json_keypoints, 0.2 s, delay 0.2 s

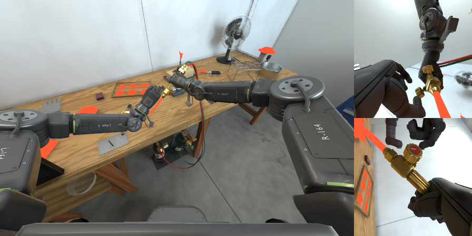R 705 27 999, 80 30 -52, 6 82 58, 0, tips 18 54 91, 17 36 54, 4 34 54, -8 31 50, -18 30 47. L 614 83 1011, 96 -27 -9, 9 58 -81, 18, tips 14 -18 90, 14 -61 91, 5 -37 62, -8 -33 56, -18 -33 50. Base. Head 0 49. Camera 134 1 1356, 66 0 -75, 0 -100 0
{"right": {"points": [608.7, -9.3, 1060.7, 704.2, 19.0, 993.0, 705.4, 35.3, 1004.5], "thumb": [18.5, 53.9, 91.4], "index": [17.1, 36.5, 54.0], "middle": [4.0, 34.5, 54.1], "ring": [-8.1, 31.2, 49.9], "little": [-17.8, 29.6, 46.9]}, "left": {"points": [498.6, 115.0, 1021.7, 615.3, 93.8, 995.7, 612.0, 71.7, 1026.5], "thumb": [14.0, -18.0, 90.4], "index": [13.8, -60.7, 91.1], "middle": [5.2, -36.6, 62.4], "ring": [-8.1, -33.5, 55.6], "little": [-18.1, -33.3, 50.0]}, "base": [0.0, 0.0, 0.000], "head": [0.001, 0.849]}

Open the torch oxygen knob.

{"right": {"points": [606.7, -8.0, 1062.6, 701.6, 20.6, 994.2, 702.8, 36.9, 1005.7], "thumb": [20.5, 64.3, 83.4], "index": [17.2, 37.8, 51.6], "middle": [3.8, 35.8, 52.8], "ring": [-8.6, 35.0, 48.3], "little": [-17.2, 31.5, 43.6]}, "left": {"points": [499.6, 115.2, 1021.9, 616.4, 94.3, 995.6, 613.0, 71.8, 1026.9], "thumb": [13.6, -17.4, 90.0], "index": [13.8, -61.4, 91.3], "middle": [5.2, -36.6, 61.8], "ring": [-8.9, -33.5, 55.6], "little": [-17.8, -33.5, 50.1]}, "base": [-0.1, 0.1, 0.000]}
